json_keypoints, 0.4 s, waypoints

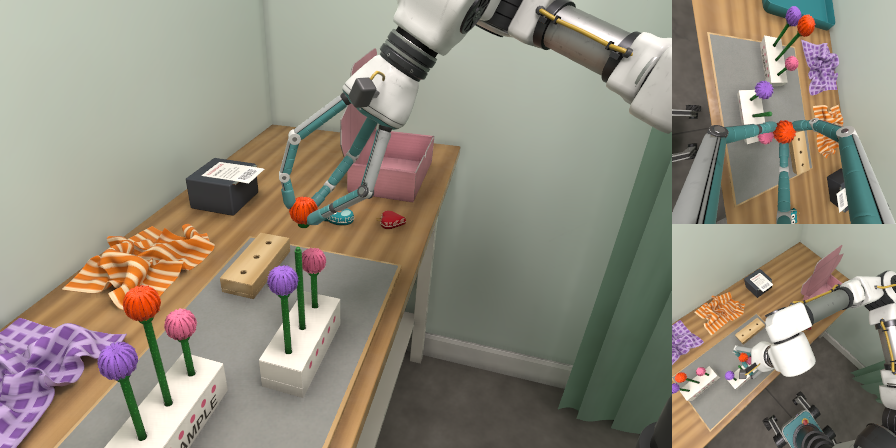R 506 71 1053, 45 30 -84, 83 -48 27, 26, tips 0 -19 199, 17 10 199, -17 10 199. Camera 205 543 1362, 41 -75 -51, -88 -48 -1
{"arm": {"points": [452.1, 34.6, 1153.9, 487.0, 81.9, 1046.8, 525.3, 59.6, 1059.4], "thumb": [0.0, -18.7, 198.9], "index": [17.3, 9.9, 199.3], "middle": [-17.0, 9.8, 199.4]}}

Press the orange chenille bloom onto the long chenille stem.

{"arm": {"points": [445.0, 63.1, 1149.6, 486.0, 106.7, 1044.5, 512.1, 91.6, 1053.1], "thumb": [0.0, -9.1, 196.1], "index": [3.1, 2.2, 194.4], "middle": [-2.8, 2.5, 194.5]}}
